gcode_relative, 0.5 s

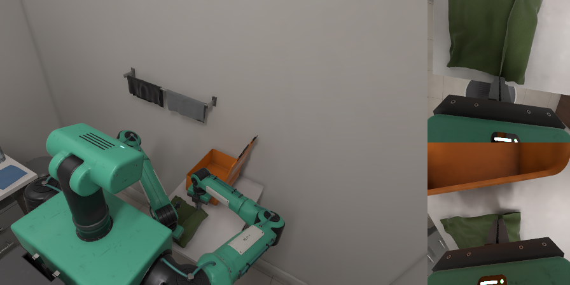R 565 -4 42, 0 0 -100, 3 -100 0, 2. L 363 2 41, 20 1 -98, 2 -100 -1, 2. Base. Camera -135 -372 1063, 72 34 -61, 49 -86 10

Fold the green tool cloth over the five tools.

T1 G91 G1 X-0.2 Y-2.0 Z-6.7 A0.0 B0.0 C0.0 S3.4
T2 G91 G1 X0.5 Y-3.6 Z-9.2 A0.0 B0.0 C0.0 S3.2
